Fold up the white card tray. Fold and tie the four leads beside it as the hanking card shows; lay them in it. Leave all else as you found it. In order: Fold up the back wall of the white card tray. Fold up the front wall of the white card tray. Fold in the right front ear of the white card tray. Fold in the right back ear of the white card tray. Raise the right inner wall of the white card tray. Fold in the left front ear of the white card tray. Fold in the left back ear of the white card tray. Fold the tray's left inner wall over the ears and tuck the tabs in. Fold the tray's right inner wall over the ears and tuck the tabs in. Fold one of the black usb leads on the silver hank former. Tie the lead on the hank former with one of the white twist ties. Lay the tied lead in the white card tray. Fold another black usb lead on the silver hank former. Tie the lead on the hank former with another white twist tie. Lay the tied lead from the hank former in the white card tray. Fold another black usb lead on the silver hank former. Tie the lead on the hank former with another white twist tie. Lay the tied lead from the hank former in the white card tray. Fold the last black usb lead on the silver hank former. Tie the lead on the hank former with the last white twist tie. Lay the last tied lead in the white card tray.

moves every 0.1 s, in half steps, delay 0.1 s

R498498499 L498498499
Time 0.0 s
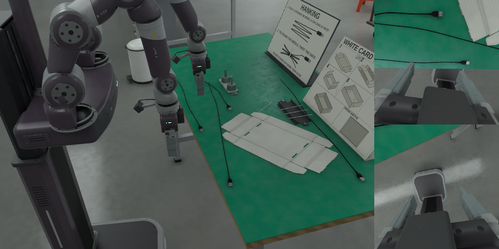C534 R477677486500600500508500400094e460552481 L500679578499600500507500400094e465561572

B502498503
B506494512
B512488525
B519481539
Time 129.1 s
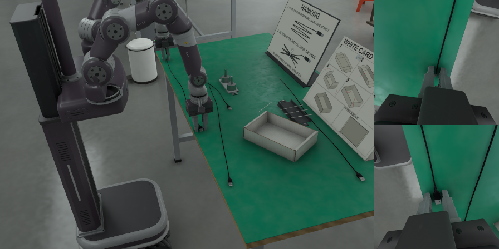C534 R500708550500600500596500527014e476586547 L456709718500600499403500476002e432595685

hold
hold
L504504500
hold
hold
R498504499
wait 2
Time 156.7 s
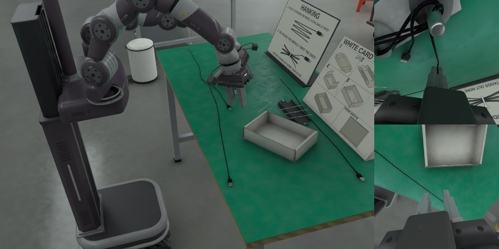C534 R533663519518598497580484442030e464570530 L559702637544590502543477587002e471621634

L460486416528574515500
L446492416528578519500
L459496448518552514500
L482498482506522505500
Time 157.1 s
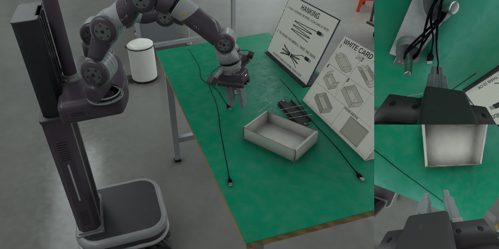C534 R533663519518598497580484442030e464570531 L552701624536593500576471558002e469615627

hold
hold
hold
hold
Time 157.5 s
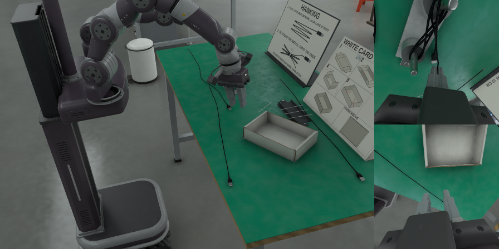C534 R533663519518598497580484442030e464570531 L552701624535594499578471556002e469615627

R498498499
R498498499 L496498503
hold
hold
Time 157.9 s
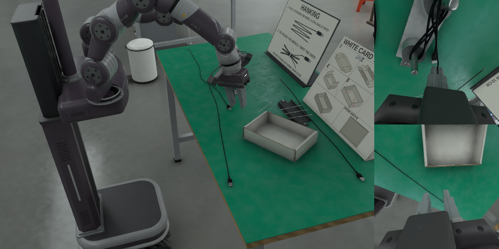C534 R533663519518598497580484442030e464570530 L552701624535594499578471556002e469615627

hold
L497498501500500500512
R497498501
hold
hold
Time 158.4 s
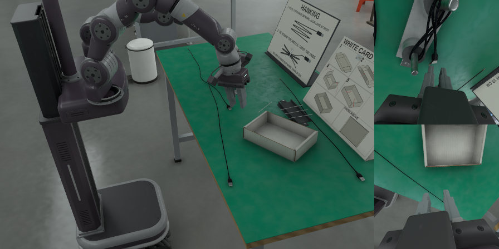C534 R533663519518598497580484442030e464570530 L552701624535594499578471556014e469615627

L502494492500500500504
L512488477
L516470470
L514444473
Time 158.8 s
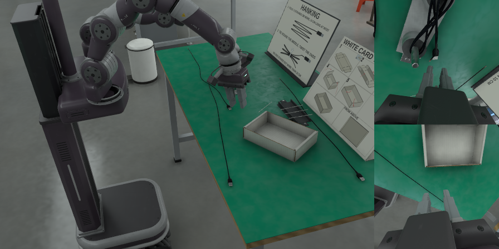C534 R533663519518598497580484442030e464570530 L554699620535594499578472556018e470616625

L496428494502504501497
L470428523504512505500
L439448557510524512493
L413482586514534516500
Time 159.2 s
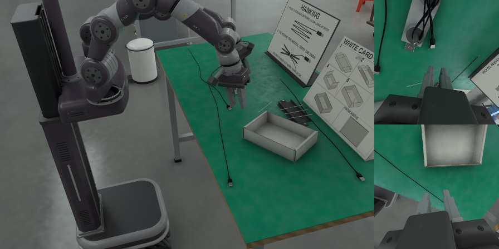C534 R533663519518598497580484442030e464570530 L549685623532595499583472548006e466604627

L406514591515536519494
L420534578511530517500
L447550551508522515500
L474568525504510513500
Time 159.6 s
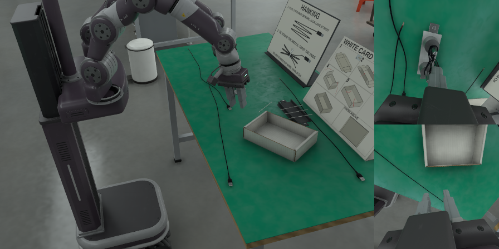C534 R533663519518598497580484442030e464571530 L534691638521598501594479526000e463597634

L492562507502502510500
L497532501
hold
hold
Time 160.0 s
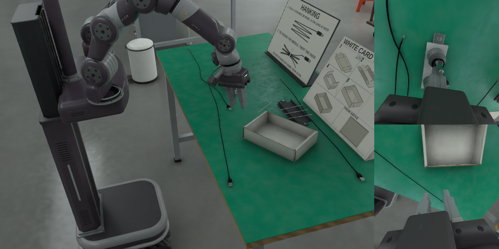C534 R533663519518598497580484442030e464570530 L533699639517599502595483525000e465603635

hold
hold
hold
hold
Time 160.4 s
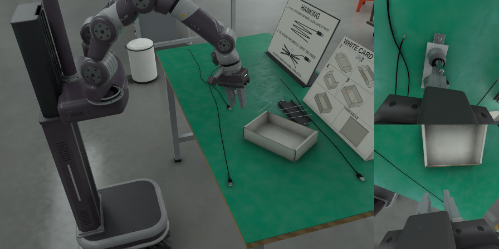C534 R533663519518598497580484442030e464571530 L533699639517599502595483525000e465603635

R506526546505526503503 L491456495500504496500
R516554591511552505507 L483418489502512492517
R519568616512562506500e556538549 L464426482504544497500e478454495
R521568616512564506503 L443460475508574506521
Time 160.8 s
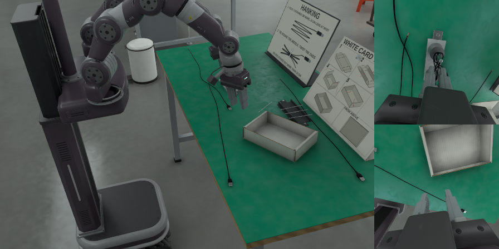C534 R536672533514599498561490421037e471576537 L530688637520598501597480512017e460594634

R521570616512564506500 L431478469509592509500
R519564608513560505500 L424484468511596510515
R511540571508538502500 L423486467511596510500
R503514529504516500500 L423486467510596512516
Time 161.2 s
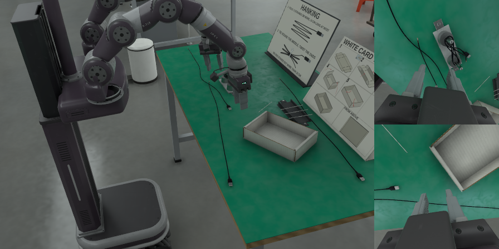C534 R540685554510600500526498403040e479585546 L516685630513599497584487448048e452585631

L423486467510596512500
L423486467510596512516
L423488470510596512500
L429488472511588510500
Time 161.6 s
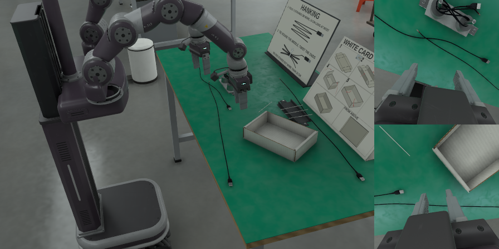C534 R540685554510600501524499403040e479586546 L500682624504600498533497406080e445579628

L453492483507558508500
Le505482494
Re502504501 Le514488498
L498500499
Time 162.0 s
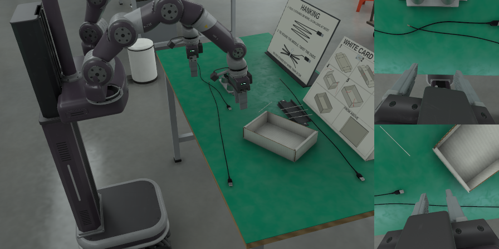C534 R540685554510600501524499403040e479586546 L495681621500600501508501400080e444575626

hold
L496498500
hold
hold
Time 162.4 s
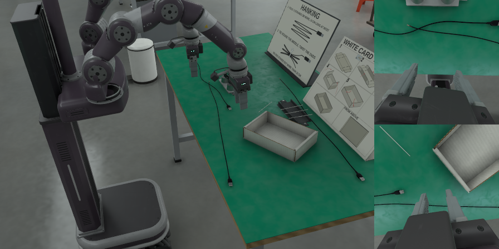C534 R540685554510599501524499403040e479586546 L495681621500600501508501400080e444575626

B503500500
B512501500
B525503501
B539505501
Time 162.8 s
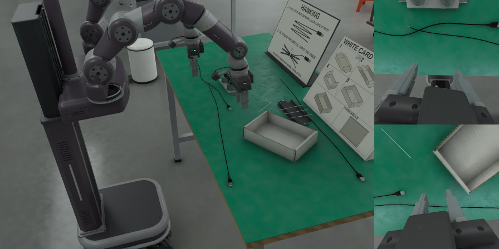C534 R543684556510599502525499403040e484586548 L498680622500600501508501400080e449575627

B549506501
B555506501
B558507501
B557507501
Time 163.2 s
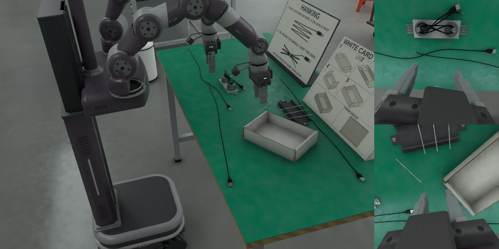C534 R566685565510600501525499403040e505586556 L520681631500600501508501400080e469575635

B552506501
B544505501
B534504501
B521502501
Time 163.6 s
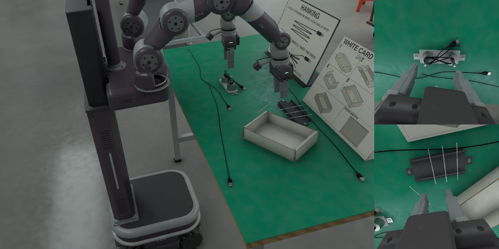C534 R584685572510600501525499403040e522585564 L538681639500600500509501400080e487575642

hold
hold
hold
hold
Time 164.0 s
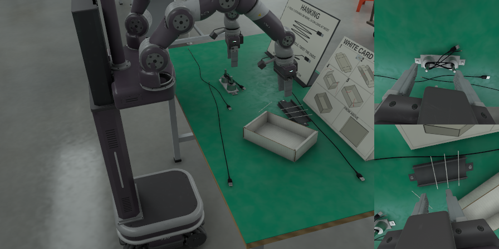C534 R584685572510599502525499403040e524585564 L538681639500600501509501400080e488575643

hold
hold
hold
hold
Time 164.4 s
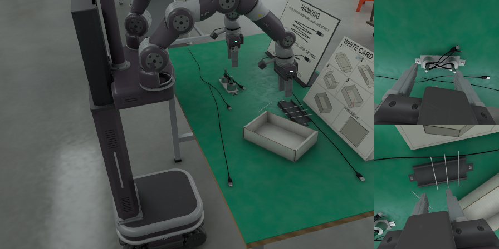C534 R585685573510600501525499403040e525586564 L539681639500600501509501400080e489575643

hold
hold
R488536496499498506481
R477572493497496514473
